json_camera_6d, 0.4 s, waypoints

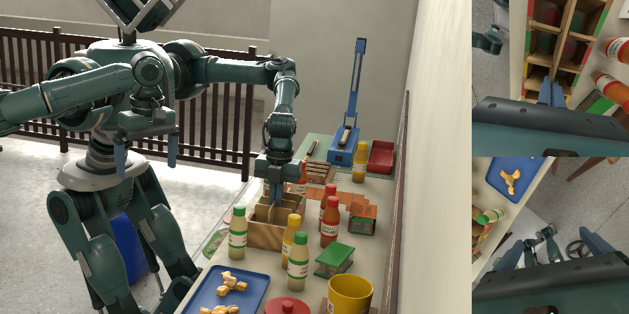R -188 20 1201, -6 94 34, -80 16 -58, 110. L 100 119 1449, -5 94 35, 96 15 -26, 3. Base. Camera 703, 5 -94 -35
{"right": {"position": [-0.188, 0.020, 1.201], "rotation": [0.602, 0.307, -0.737, -0.797, 0.163, -0.582], "gripper": 0.110}, "left": {"position": [0.100, 0.119, 1.449], "rotation": [0.292, -0.318, 0.902, 0.955, 0.146, -0.258], "gripper": 0.003}, "base": [0.000, 0.000, 0.000]}

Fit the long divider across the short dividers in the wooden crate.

{"right": {"position": [-0.188, 0.020, 1.201], "rotation": [0.602, 0.307, -0.737, -0.797, 0.163, -0.582], "gripper": 0.110}, "left": {"position": [0.099, 0.131, 1.455], "rotation": [0.290, -0.325, 0.900, 0.956, 0.146, -0.255], "gripper": 0.000}, "base": [0.000, 0.000, 0.000]}
